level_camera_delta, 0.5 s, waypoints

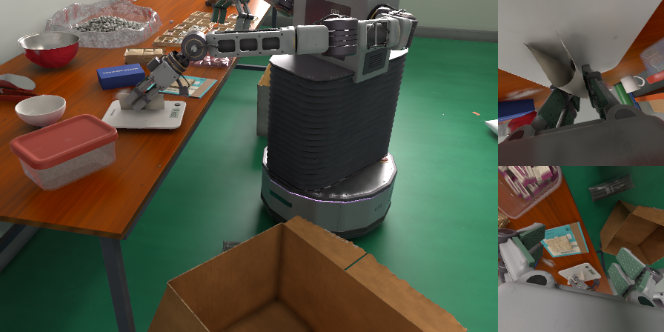R -58 442 1505, -23 95 -19, 64 0 -77, 112. L -312 569 1222, -75 65 -13, 7 -11 -99, 16. Camera 1359, 1 54 84, 100 -1 0

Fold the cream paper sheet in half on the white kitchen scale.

R499500500500500500501 L498500500502500500491
